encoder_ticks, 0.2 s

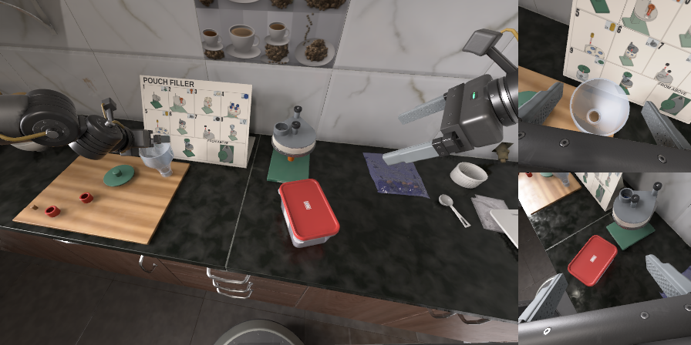R joints 111 67 -67 138 -74 19 -64, 428 -261 368, 41 49 -77, 83 -55 9, 110. L joints 107 51 -121 112 -39 -36 -42, 648 338 185, 76 -2 -65, -2 -100 1, 110. Torso joints 769. Base. Camera 128 -1 613, 66 -1 -75, -1 -100 0
3309,2812,1286,3618,1205,2264,1315,110,3271,2632,666,3321,1606,1635,1569,110,769,0,0,2048

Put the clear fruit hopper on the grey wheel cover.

3309,2812,1286,3618,1205,2264,1315,110,3267,2630,666,3316,1611,1635,1566,110,769,0,0,2048
